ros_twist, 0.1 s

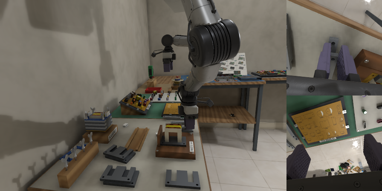R 143 -261 253, 0 0 -100, 1 -100 0, 94. L -10 98 34, -1 0 -100, -31 95 0, 15. Base. Camera -59 858 379, 32 -92 -25, -95 -31 -7

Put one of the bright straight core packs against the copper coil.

right_twist: {linear: {x: 0.000, y: 0.000, z: 0.000}, angular: {x: 0.00, y: 0.00, z: 0.00}}
right_gripper: {position: 0.094}
left_twist: {linear: {x: -0.005, y: 0.143, z: 0.138}, angular: {x: -0.05, y: 0.03, z: -0.35}}
left_gripper: {position: 0.000}
cmd_vel: {linear: {x: 0.000, y: 0.000}, angular: {z: 0.00}}
